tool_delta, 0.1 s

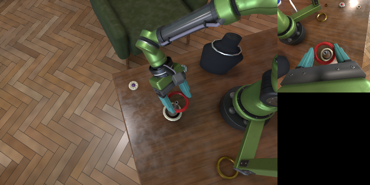R 99 535 183, 43 76 -48, -75 0 -66, 66. Camera 675, -6 93 37, 100 6 0

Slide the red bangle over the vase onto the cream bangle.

R480500525500500500484
